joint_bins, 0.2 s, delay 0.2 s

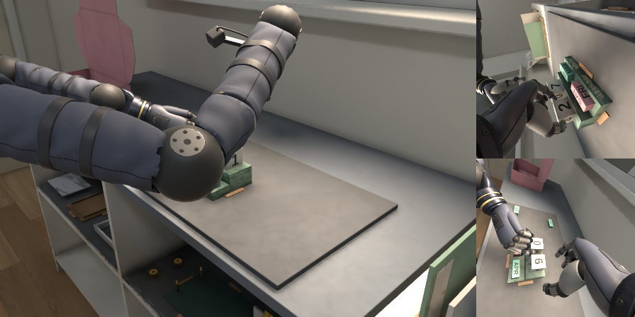R joints 55 62 -32 84 96 -85 -26, 546 -379 175, -10 10 -99, 73 69 0, 42, tips 15 8 124, 15 85 125, 6 43 74, -10 40 66, -21 39 60. L joints 72 -4 -92 82 19 -36 -9, 546 -267 92, 83 -23 -51, 26 97 -1, 30, tips 15 -16 124, 15 -78 126, 6 -45 63, -10 -42 56, -22 -42 50. Torso joints 627. Camera -144 -837 487, 74 51 -44, 56 -83 -2

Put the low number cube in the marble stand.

128 128 128 128 128 128 128 110 128 128 128 128 128 128 128 128 128 128 128 128 128 128 128 131 130 131 138 129 118 130 87 128 128 128 128 129 128 128 128 128 128 128 128 128 128 128 128
